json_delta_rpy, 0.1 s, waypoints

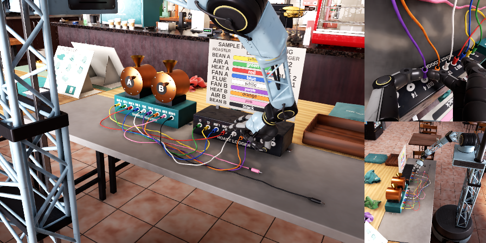R 667 -307 53, 35 54 -77, -8 83 54, 6, tips 0 -17 159, 30 94 176, 0 13 161, -30 94 176. Base. Camera -430 -820 586, 73 58 -36, 62 -78 3

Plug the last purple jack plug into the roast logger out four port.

{"arm": {"position": {"x": 8.0, "y": 1.1, "z": 0.8}, "rotation": {"roll": -0.2, "pitch": -0.1, "yaw": -0.3}, "grip": 0.00, "thumb": {"thumb_x": 0.0, "thumb_y": 12.0, "thumb_z": -7.0}, "index": {"index_x": 0.0, "index_y": -1.0, "index_z": 0.0}, "middle": {"middle_x": 0.0, "middle_y": -18.0, "middle_z": -11.0}, "ring": {"ring_x": 0.0, "ring_y": 0.4, "ring_z": -0.2}}, "base": {"forward": 0.1, "left": 0.0, "turn_left": 0.0}}
